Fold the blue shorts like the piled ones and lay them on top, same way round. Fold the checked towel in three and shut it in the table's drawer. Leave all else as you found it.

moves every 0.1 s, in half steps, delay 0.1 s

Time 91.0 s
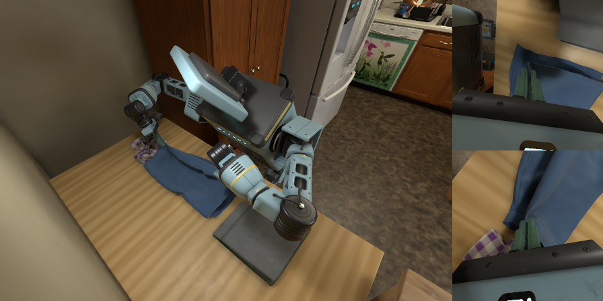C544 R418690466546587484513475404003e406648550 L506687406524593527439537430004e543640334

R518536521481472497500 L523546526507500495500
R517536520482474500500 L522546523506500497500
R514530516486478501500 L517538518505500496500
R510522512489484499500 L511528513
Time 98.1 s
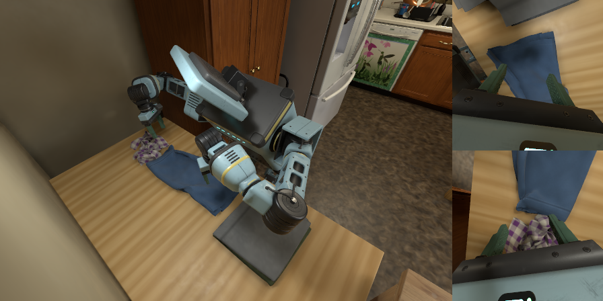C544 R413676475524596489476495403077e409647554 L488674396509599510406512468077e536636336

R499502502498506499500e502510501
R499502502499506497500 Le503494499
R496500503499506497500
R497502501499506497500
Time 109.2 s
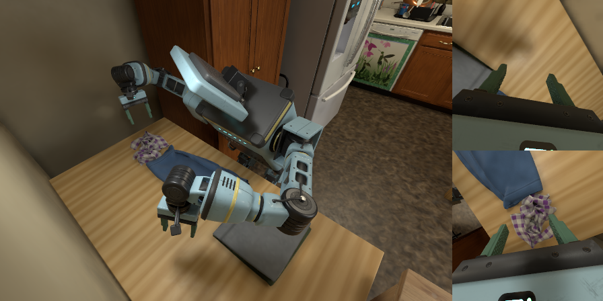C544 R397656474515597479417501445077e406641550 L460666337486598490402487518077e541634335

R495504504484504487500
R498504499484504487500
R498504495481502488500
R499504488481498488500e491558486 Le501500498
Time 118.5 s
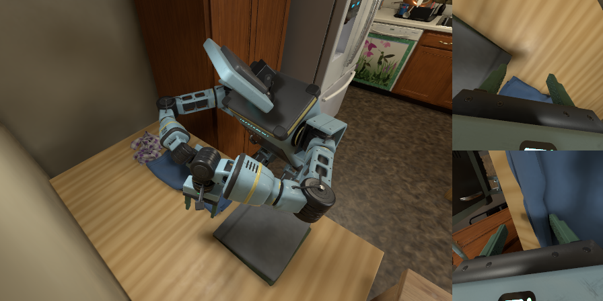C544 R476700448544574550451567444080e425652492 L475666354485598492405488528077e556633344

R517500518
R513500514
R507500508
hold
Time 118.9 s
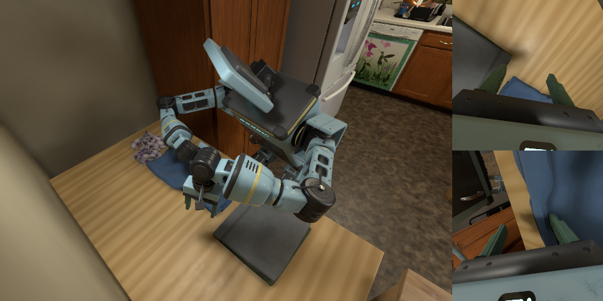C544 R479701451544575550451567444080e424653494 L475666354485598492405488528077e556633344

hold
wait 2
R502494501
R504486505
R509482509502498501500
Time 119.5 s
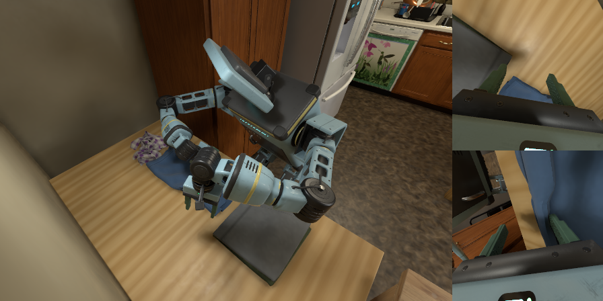C544 R479700452544574550451567444080e424653495 L475666354485598492405488528077e556633344

R513482514
R517486518501500498500e498488508
R518492521
R518498521
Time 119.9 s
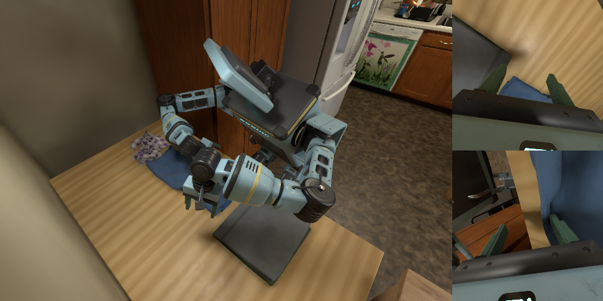C544 R483696455544574551451567444080e424650496 L475666354485598492405488528077e556633344

R518500521
R518504521
R518506521
R518508521
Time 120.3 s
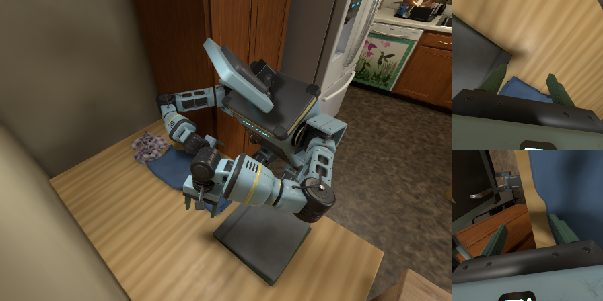C544 R487697460544574551451567444080e423651498 L475666354485598492405488528077e556633344

R518510521
R518508521
R519506519
R516504517
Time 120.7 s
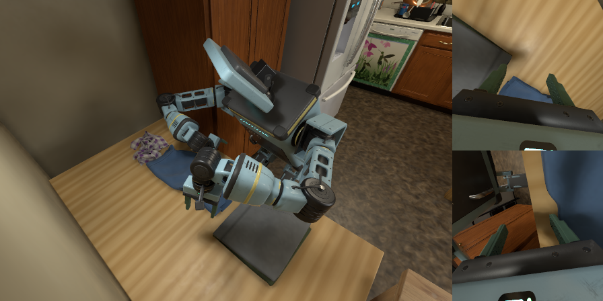C544 R491699465544574551451567444080e423652500 L475666354485598492405488528077e556633344

R511502513e498492504
Re499492502
hold
hold
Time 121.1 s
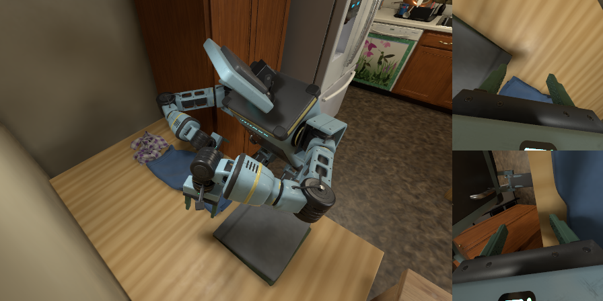C544 R493699467544574551451567444080e423652501 L475666354485598492405487528077e556634344

hold
R497494496500504504500 L486504522501504498504
R494486494498506508500 L471508546501508498500
R491478491499510511500 L457514568499510497500
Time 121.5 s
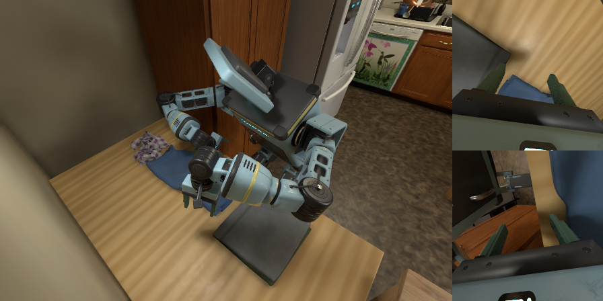C544 R492698466543575550449566445080e423651501 L473667357485599493405488530081e554633344

R490474488500514513500 L450516582500514496500
R489474487499514515500 L448518586502516496500
R489476487496514516500 L450518582502514496500
R489480487498514517500 L456516574502514496500
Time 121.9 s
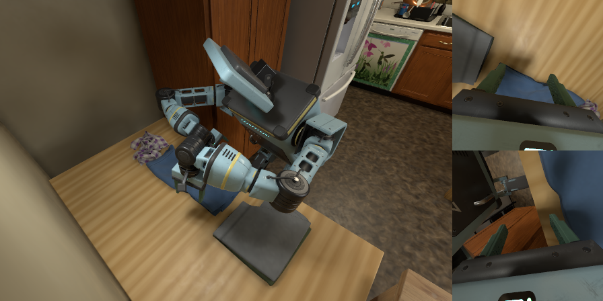C544 R490693464540580545437559450080e423646501 L462671375487599494409491540081e541634352

R488486489499514515500 L463516566502514496500
R489490487499518515500 L472516553502514496500
R490494488497524514500 L478516545500512496500
R490496488497528514500 L481514540500508496500
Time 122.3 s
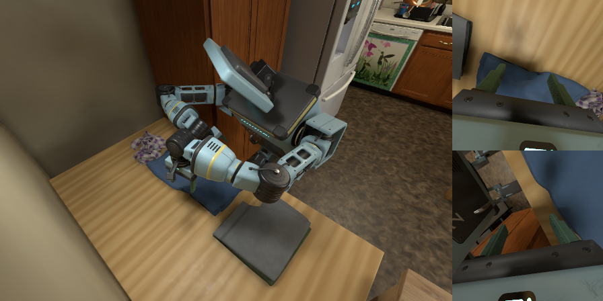C544 R488690461535585539424550458080e423641502 L454674388490599497413493549081e530635360

R490498488497530514500e500480513 L482514538501506498500
R490498485496532516500e501478514 L483514536501504498500
R490498485497534514500e502478517 L484514535501504498500
R490498488497534514500e501482514 L484514535501506498500e479504523
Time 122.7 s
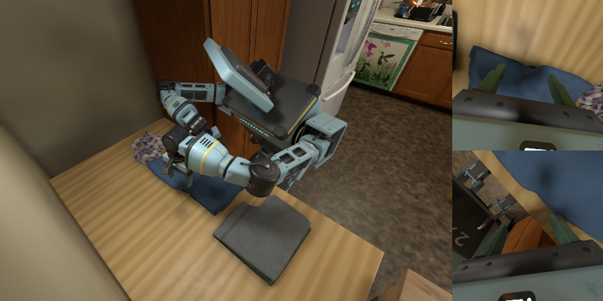C544 R485689458533590528411540477080e423636505 L450677396492600497415495553081e524636366

R489498490499532515500e501486512 L487514534501506498500
R488498489496532516500e502482513 L487510534501506498500
R487502491497532514500e501486514 L489516530502506496500
R488498489497532514500e503480511 L487514529499506497500
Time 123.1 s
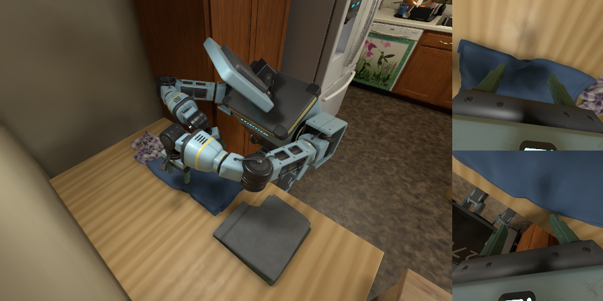C544 R483689456528594518404529499080e423633508 L447680404494600498418496557081e520637372

R488498489498532517500e503478506 L488512527499504497500
R489500492498534517500 L491512525501504498500
R487498491497534514500 L491510520501506498500
R487500491497532514500 L492512519501506498500
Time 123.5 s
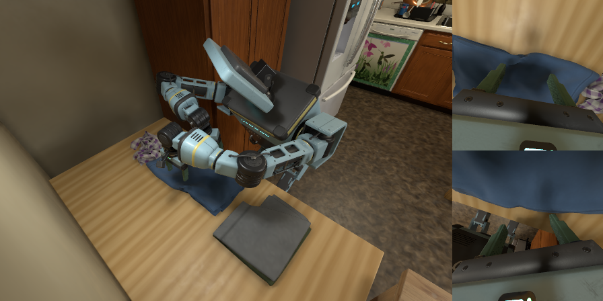C544 R480689454520597510404517524080e424629510 L445683409496600499420498560081e516638377

R487500491497532514500 L492512519501506498500
R488500493496532516500 L494510515501506498500
R488500493496532516500 L497510514501504498500
R488498493497532514500e509474496 L499512511500504496500
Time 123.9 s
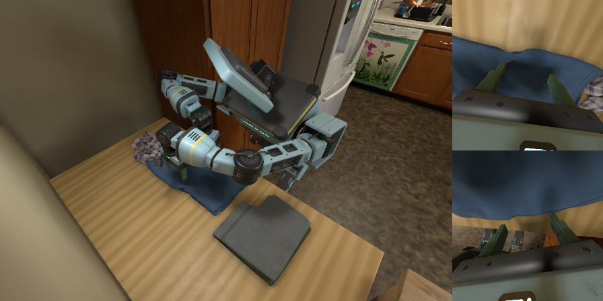C544 R477689452510599503412508546080e425625511 L443685413498600499422499563081e514639381

R486498493497532514500e506478497 L498510508500506496500
R488500496498526512500e506484494 L498508504
R492500498500518509500 L500506500500502500500
R496500498500508504500 L500502500500502500500
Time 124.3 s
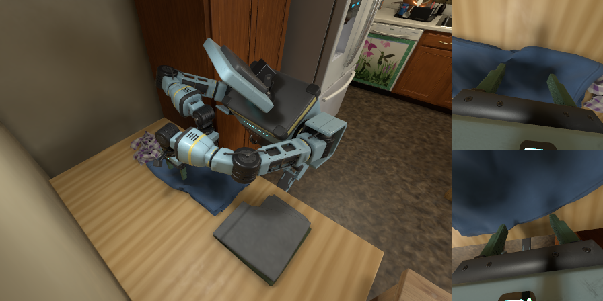C544 R475689451501600500423501564080e426621510 L443687414500600500424500565081e513640383

R498500499499502502500 L500500500
R500500500
hold
R500502500 L500502500
R500512500 L500512500
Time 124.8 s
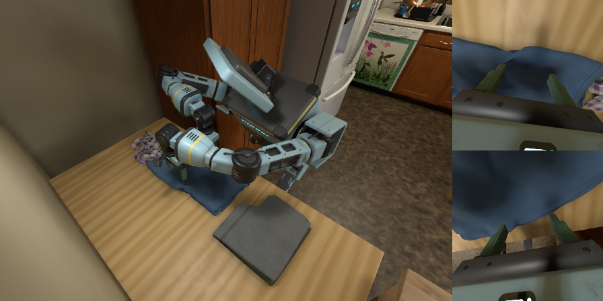C544 R474689451500600500425500566080e427620509 L443688414500600500425500566081e513641383

R500524500 L498526499
R500536500 L498538499
R500546500 L498548499
R499550502 L497552501
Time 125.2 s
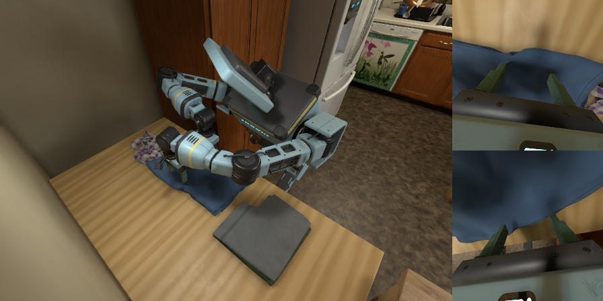C544 R474694450500600500425500566080e426623508 L443693414500600500425500566081e513643383

R499548502 L497552501
R500548500e495524488 L497552501
R500548500e494522490 L498550499
R500538500e496522491 L498540499
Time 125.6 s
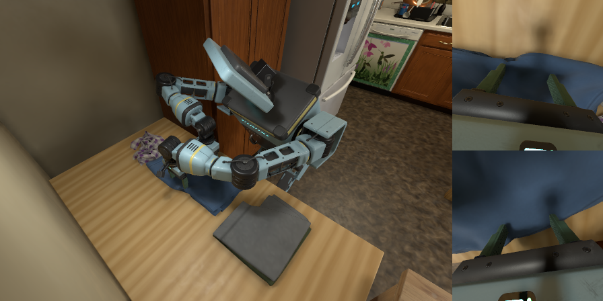C544 R474705451500600500425500566080e424629505 L442704414500600500425500566081e512650383

R500528500e496516495 L500528500
R500516500e500506496 L499516502
R499510502501500498500
hold
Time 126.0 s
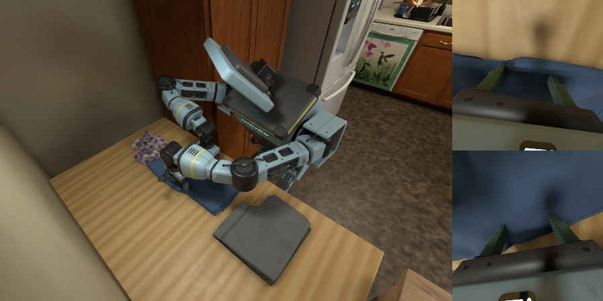C544 R474710450499600500425500566080e424632504 L442710415500600499425500566081e512653384

hold
R500510500500500500495 L500506500502500501495
hold
R499510502501500498495 L499506497500498500495
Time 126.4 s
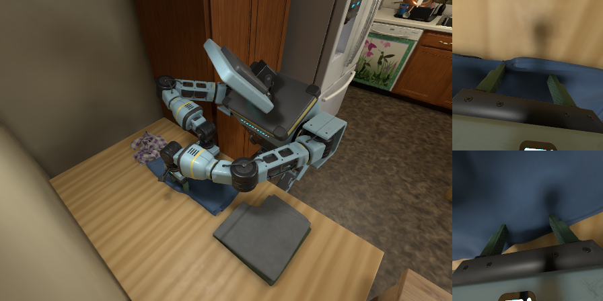C544 R474710450500600500425500566076e424632504 L442710414500600500425500566078e512653383

R499510502 L498506499500498500495
R499510502501500498495 L498506499500500500495
L498506499502500501495
R500510500500500500495 L498504499502500501495
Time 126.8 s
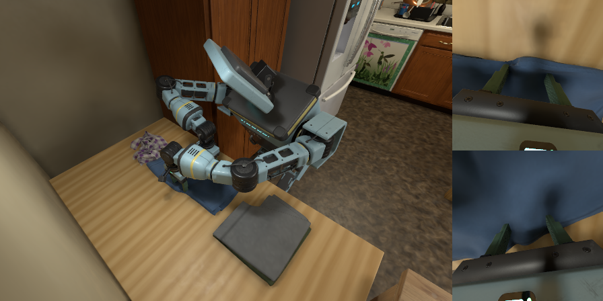C544 R474710451500600500425500566067e424632504 L442710414500600499425500566069e512653383

L500506500501500498495
R499510502501500498495 L500506500500500500495
L497504501500500500495
R500510500501500498495 L497504501502500501495
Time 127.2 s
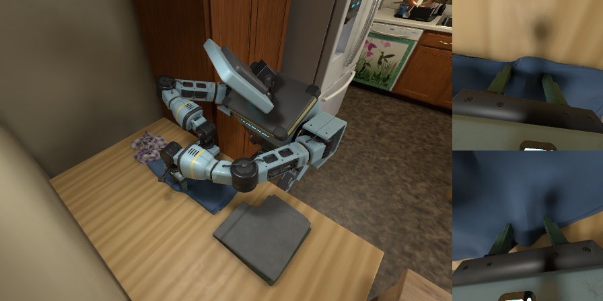C544 R474710450500600500425500566058e424632504 L442710414500600499425500566059e512653383

L497506501502500501495
R499510502500500500495 L498506499500500500495
hold
R499510502501500498495 L498504499502500501495
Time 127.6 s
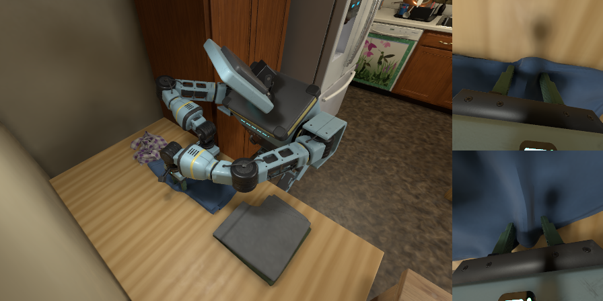C544 R474710450500600500425500566049e424632504 L442710414500600500425500566050e512653384

hold
R500510500501500498495 L499506502500500500495
hold
R499510502500500500495 L497504501500500500495
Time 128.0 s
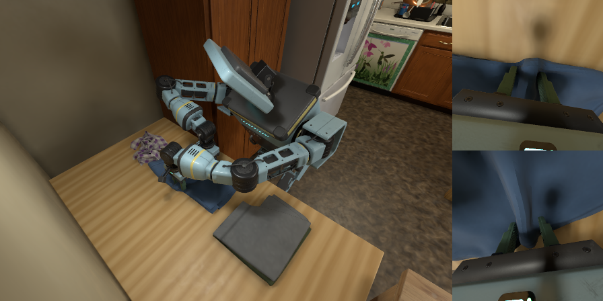C544 R474710450500600500425500566041e424632504 L442710414500600500425500566041e512653383

hold
R499510502501500498495 L500506500502500501495
hold
R501510503503498499495 L498504499500500500495
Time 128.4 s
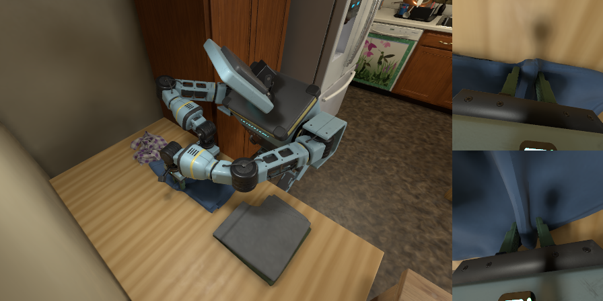C544 R474710450500600499425500566032e424632504 L442710414500600500425500566032e512653383

hold
R499510502500500500495 L500506500500500500495
hold
R499510502501500498495 L500506500500500500495
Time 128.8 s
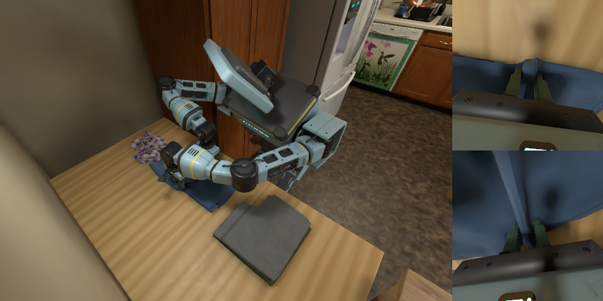C544 R474710450500600499425500566024e424632504 L442710414500600500425500566023e512653383

hold
R502510501503500499495 L498506499501500498495
hold
R500510500501500498495 L501506498500500500495
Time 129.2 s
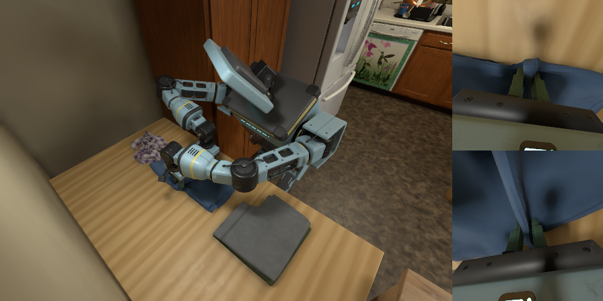C544 R474710451500600500425500566017e424632504 L442710414500600500425500566016e512653384

hold
R502510501500500500496 L501506498500500500496
hold
R502510501501500498496
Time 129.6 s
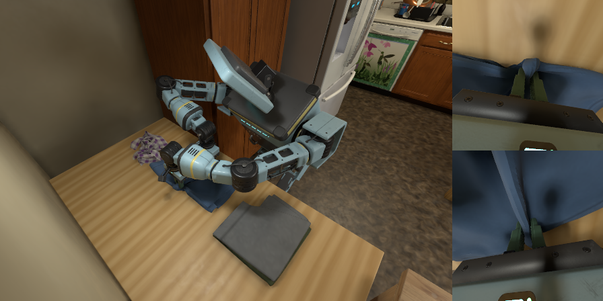C544 R474710451499600500425500566013e424632504 L442710415499600500425500566011e512653383

hold
R500510500501500498505 L501508498501500498497
hold
L501508498500500500497
